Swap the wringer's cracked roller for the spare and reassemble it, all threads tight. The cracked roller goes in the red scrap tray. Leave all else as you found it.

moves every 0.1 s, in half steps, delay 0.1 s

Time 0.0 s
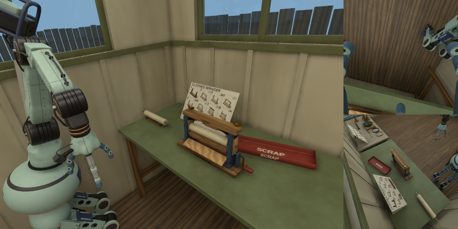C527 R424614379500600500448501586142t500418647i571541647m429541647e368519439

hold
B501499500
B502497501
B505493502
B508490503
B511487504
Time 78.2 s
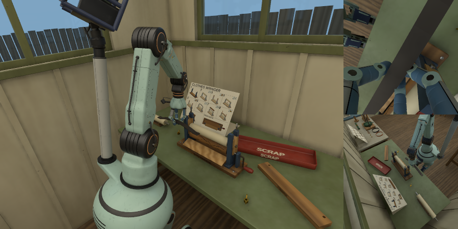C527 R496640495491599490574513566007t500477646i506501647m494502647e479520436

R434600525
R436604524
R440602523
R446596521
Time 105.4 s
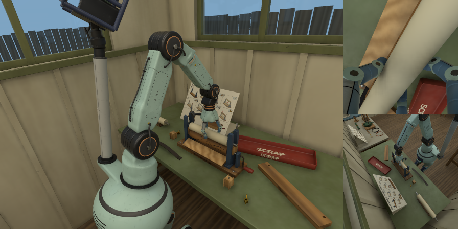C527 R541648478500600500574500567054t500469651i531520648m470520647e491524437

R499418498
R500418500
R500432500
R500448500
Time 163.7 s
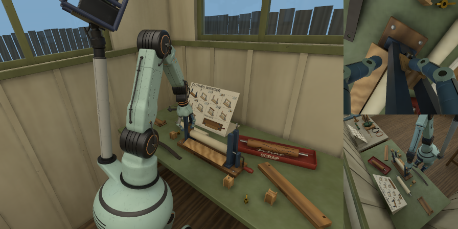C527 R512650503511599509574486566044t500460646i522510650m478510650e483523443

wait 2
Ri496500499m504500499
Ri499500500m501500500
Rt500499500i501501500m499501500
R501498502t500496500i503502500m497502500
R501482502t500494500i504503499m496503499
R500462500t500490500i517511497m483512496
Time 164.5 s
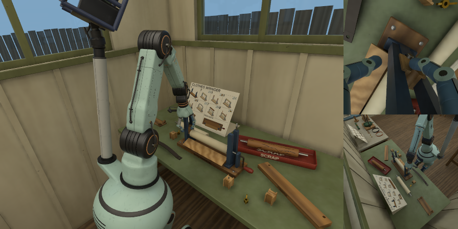C527 R512651503511599509574486566046t500459646i523511650m476511650e483523443

R499438498t500495500i513510497m487510497
R500416500t500501500i509507498m491507498
R500402500t500506500m498502499
R500396497t500508500i500500499m501500499
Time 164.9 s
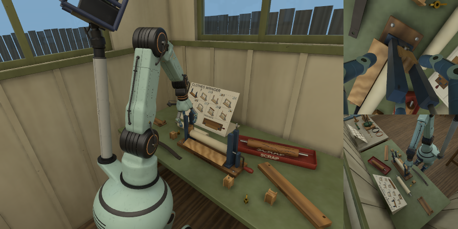C527 R512638503511599509574486566072t500452647i536520647m463521647e479520435

R510412483i499500500
R523434467
R538466443498500501500
R552492424
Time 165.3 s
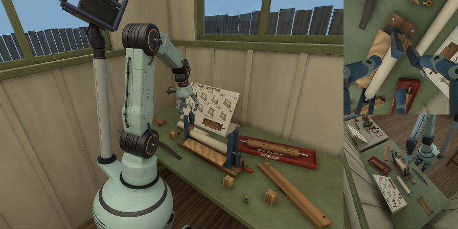C527 R514619499511599509573486566066t500459647i536520647m465521646e473516424

R560508408
R567512398
R571512396498500501500
R571512393
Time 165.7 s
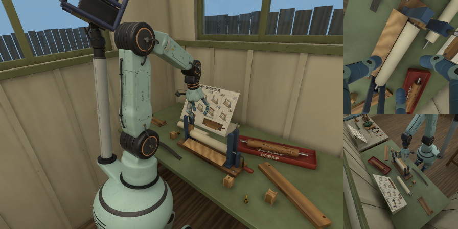C527 R527619480510599509574486566066t500459647i535520647m465521646e469515418

R571512393
R571514393
R571514393497500500500
R574512393
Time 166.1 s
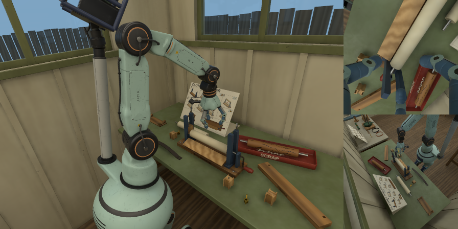C527 R543621457509599509574487566066t500459647i535520647m465521646e469515420

R574512393
R572514395497502500500
R563520406
R557528415
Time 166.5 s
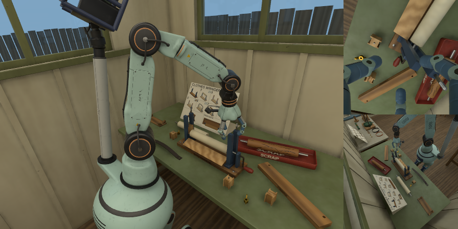C527 R560624432508599509574488566066t500459647i535520647m465521646e482518422

R554548420497500500500
R553568423
R554580420
R555582419
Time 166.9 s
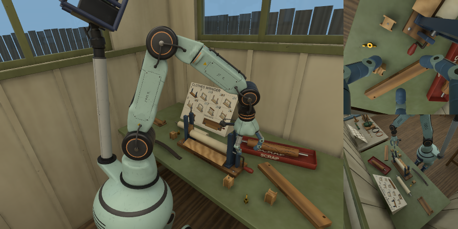C527 R570633417508599509574488566066t500459647i535520647m465521646e494521420

R557584418497500500500
R555586419
R546580433
R535574446
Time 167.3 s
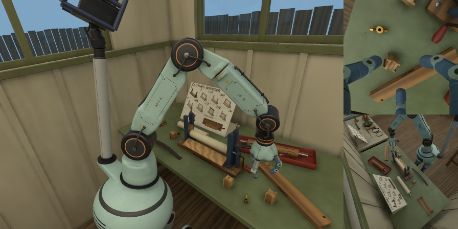C527 R582651400507599508574489567066t500459647i535520647m465521646e514531412

R525560463
R515546477
R507524490
hold
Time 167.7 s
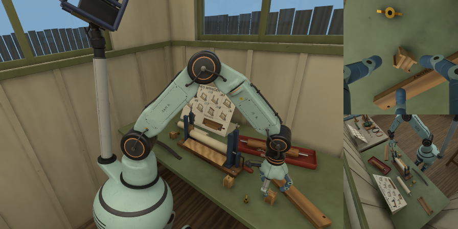C527 R588664391507599507574490567066t500459647i535520647m465521646e524540407

hold
hold
R501524502
R501546502
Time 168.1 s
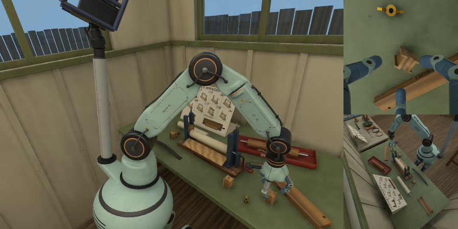C527 R588665391508599507574489567066t500459647i535520647m465521646e525541407

R502554499
R500548500
R500530500
hold
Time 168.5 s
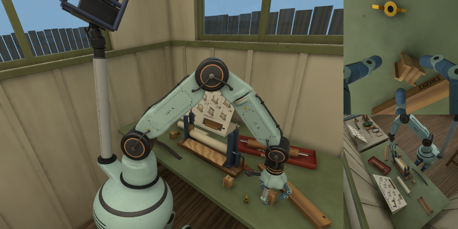C527 R588675391508599507574490567066t500459647i535520647m465521646e530546406

hold
hold
Ri497498501m503498501
hold
Ri497498501m503498501
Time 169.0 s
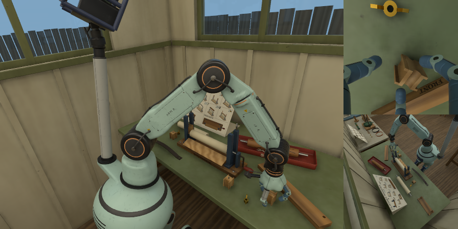C527 R588676391508599507574489567064t500459647i534520647m465520647e531547405

Ri497498501m503498501
Ri496498501m503498501
Rm503498501
Ri496498501m504498501
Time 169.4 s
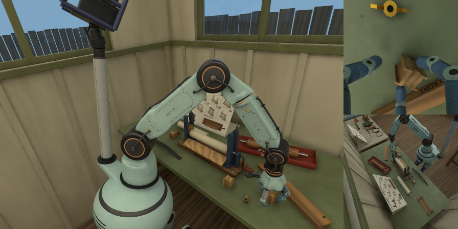C527 R588676391508599507574489567059t500459647i531518649m469518648e531547405

Ri496498501
Ri496498501m504498501
Ri495497500m504498501
Ri495497500m504498501
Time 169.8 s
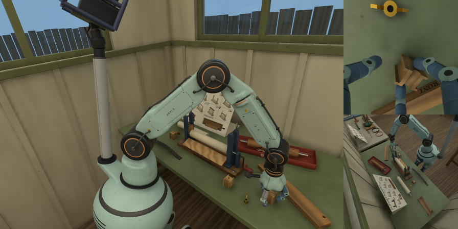C527 R588676391508599507574489567053t500459647i526515650m473516649e531547405

Ri494497499m505497500
Ri494497499m506497499
Ri494496499m506496499
Ri494497499m506497499
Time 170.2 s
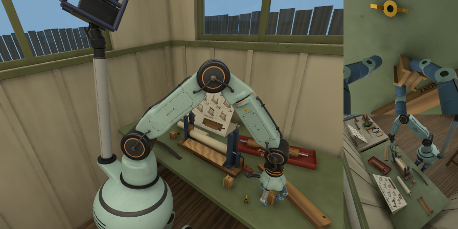C527 R588676391508599507574489567046t500459647i522512649m477513650e531547405

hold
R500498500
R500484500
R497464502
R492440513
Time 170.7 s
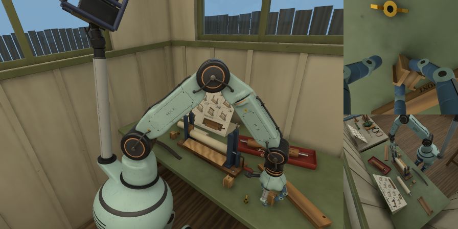C527 R588675391508599507574489567044t500459647i521511650m477512650e530546406

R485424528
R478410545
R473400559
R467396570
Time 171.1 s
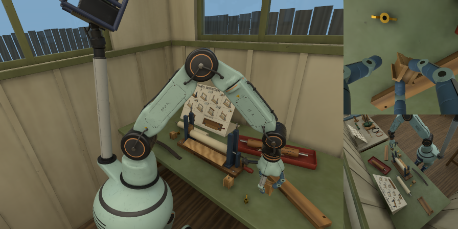C527 R585656398509599507574489567039t500459647i518510649m481511649e516533412

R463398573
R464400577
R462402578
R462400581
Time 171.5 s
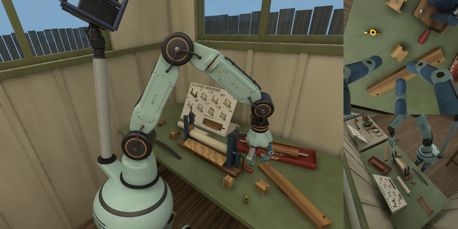C527 R577634414509599507574489567038t500460646i516510649m482510649e497522420

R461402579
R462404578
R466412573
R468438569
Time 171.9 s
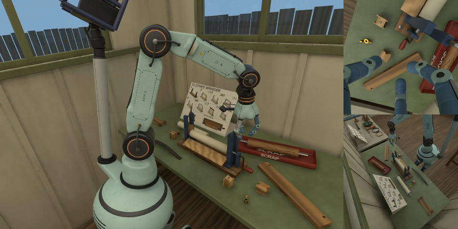C527 R569613431509599507574489567038t500460646i516510649m482510649e481517422

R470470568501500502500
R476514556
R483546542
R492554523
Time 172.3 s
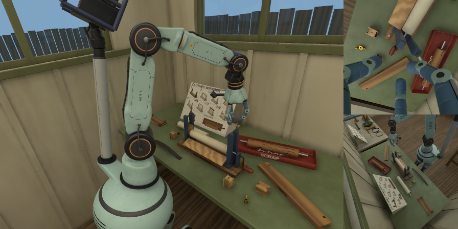C527 R563609443509599507574489567038t500460646i516510649m482510649e477517422

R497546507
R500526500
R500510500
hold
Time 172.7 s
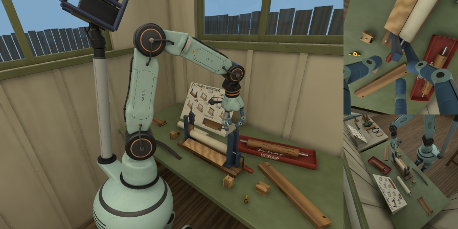C527 R562618445508599507574489566038t500460646i516510649m482510649e480517423

hold
R510498486500512500500t500507500i511506498m489506498
R519498472500526500500t500500501i519511498m483510498
R527498461500542500500t500499500
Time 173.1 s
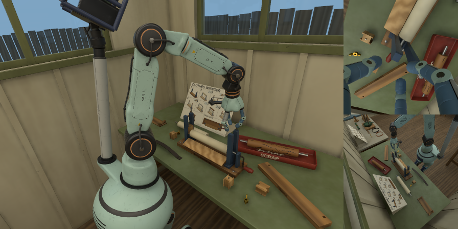C527 R562618445508599507576489564039t500461647i517510648m481511648e480518423

R532502455500554500500
R536518450498568501500
R536538447498578501500
R538554446498584501500
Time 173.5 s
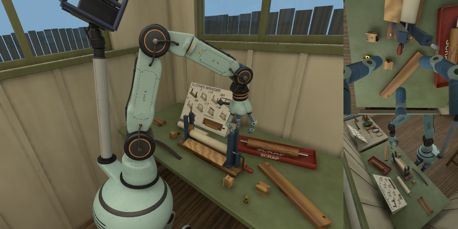C527 R569620435509599504595490529064t500460647i535520647m466520647e485519423

R538562446498588501500
R539568445498588501500
R541572444499586498500
R540572442499576498500
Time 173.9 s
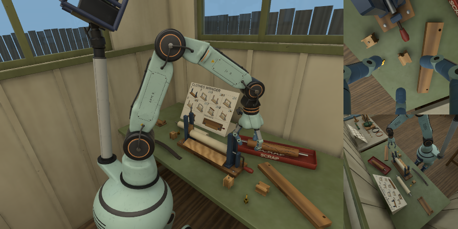C527 R578633423508600497594492466065t500460647i535521647m465520647e499524423

R536574447499560498500
R524580468499534498500
R510588486499514498500
R502588496
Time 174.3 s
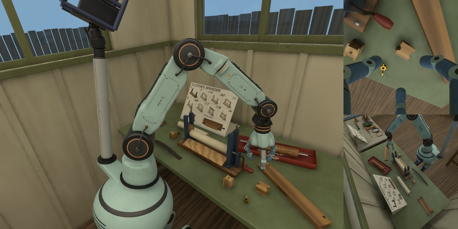C527 R585649412506600494570492429065t500460647i535521647m465520647e513532420

R500584500
R500566500500498500500
R500546500
R500522500
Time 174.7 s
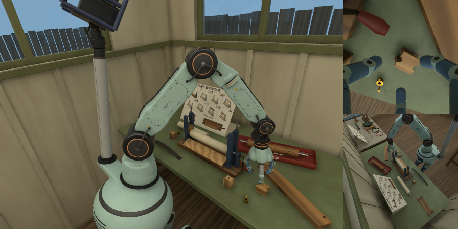C527 R585667412505600493569492428065t500460647i535521647m465520647e523540420

hold
hold
hold
hold
R500512500500502500500
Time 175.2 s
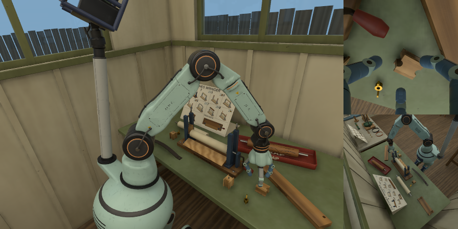C527 R585670412506600494569491428065t500460647i535521647m465520647e525541420

R499524498500504500500
R499534498500504500500
R499538498500504500500
R500536500
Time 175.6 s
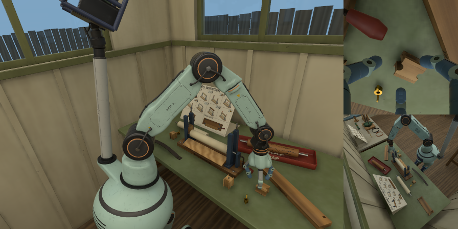C527 R585674412506600493568491427065t500460647i535521647m465520647e527543420

R500530500
R500522500
R500516500
hold
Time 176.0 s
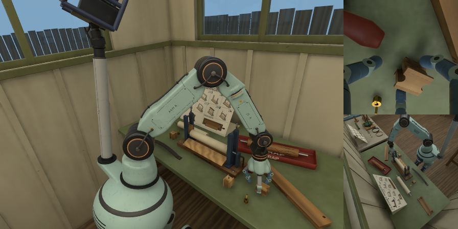C527 R585681412505600493567491426065t500460647i535521647m465520647e531547421

hold
R500500500
hold
Ri495497500m506497500
Ri497498501m503498501
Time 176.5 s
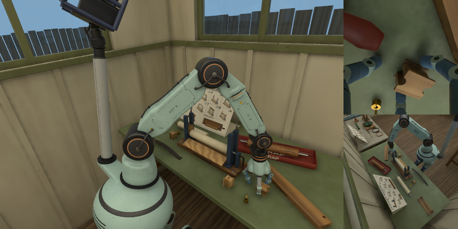C527 R585682412506600493567491426064t500460647i535520647m466520647e531548421

Ri497498501m503498501
Ri497498501m503498501
Ri497498501m503498501
Ri497498501m503498501
Ri497498501m503498501
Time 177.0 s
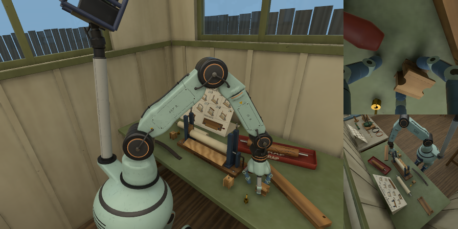C527 R585682412506600493567491426058t500460647i531518648m470517648e531548421

Ri497498501m503498501
Ri496498501m503498501
Rm504498501
Ri496498500m505497500
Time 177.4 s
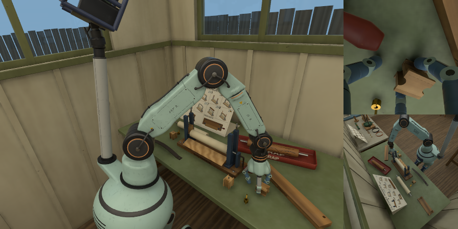C527 R585682412506600493567491426053t500460647i527516649m473515649e531548421

Ri495497500m505497500
Ri495497500m506496499
Ri495497500m506497499
Ri494497499m507497498
